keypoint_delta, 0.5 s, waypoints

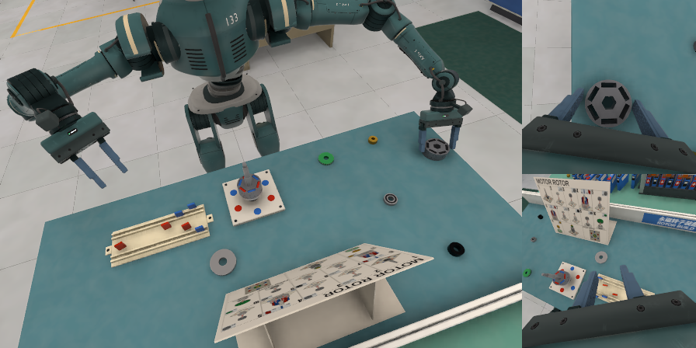R -365 433 356, 47 77 -44, -68 0 -73, 40. L 506 742 637, 2 86 -51, -100 0 -3, 87. Base. Camera 1591, -9 79 61, 99 11 0

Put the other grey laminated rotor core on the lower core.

R500500500 L500505500540500502460500500 B500500500
